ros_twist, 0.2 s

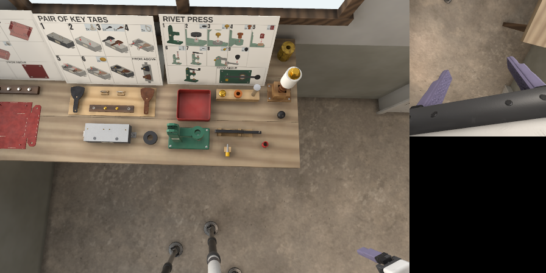R 489 86 411, 0 1 -100, 3 100 1, 96. Camera 230 449 1066, 8 16 -98, 89 -45 -1

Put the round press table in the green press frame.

twist: {linear: {x: -0.111, y: 0.136, z: -0.085}, angular: {x: 0.20, y: -0.01, z: -0.39}}
gripper: {position: 0.071}
